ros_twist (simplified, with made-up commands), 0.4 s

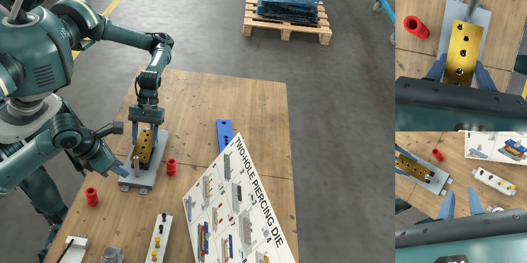R 485 -231 214, 31 44 -84, 82 -58 0, 26. L 418 12 76, 10 -42 -90, -97 -23 0, 56. Base. Camera 876 -784 925, -24 71 -66, 93 37 6

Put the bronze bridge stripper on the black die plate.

right_twist: {linear: {x: 0.000, y: 0.000, z: 0.000}, angular: {x: 0.00, y: 0.00, z: 0.00}}
right_gripper: {position: 0.026}
left_twist: {linear: {x: 0.000, y: -0.001, z: -0.007}, angular: {x: -0.02, y: -0.01, z: 0.00}}
left_gripper: {position: 0.046}
cmd_vel: {linear: {x: 0.000, y: 0.000}, angular: {z: 0.000}}
